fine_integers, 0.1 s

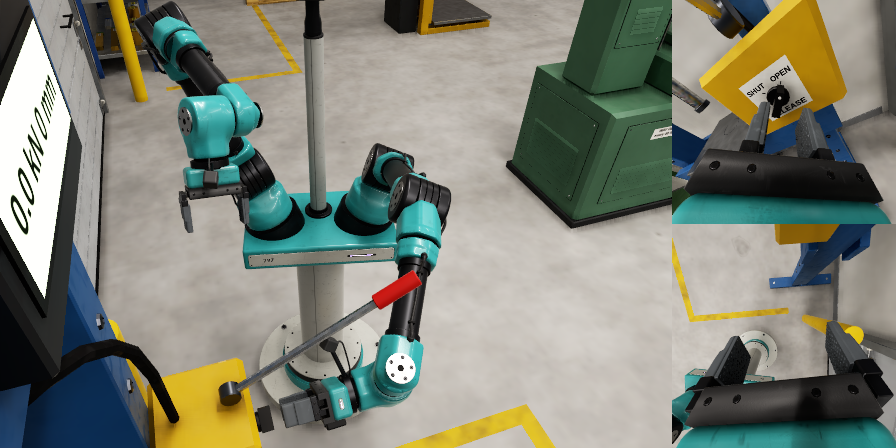R 526 -212 1254, 43 2 -90, 32 -94 13, 94. L 810 -91 1045, 23 -97 -2, -70 -15 -70, 34. Camera 1289 -44 1871, -76 6 -64, 8 100 0
52574,-21248,125385,29662,5284,6711,9400,80960,-9076,104512,9828,-17465,18793,3436

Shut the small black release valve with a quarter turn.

52586,-21253,125381,29671,5286,6712,9400,81768,-10245,104405,9845,-17385,18855,3436
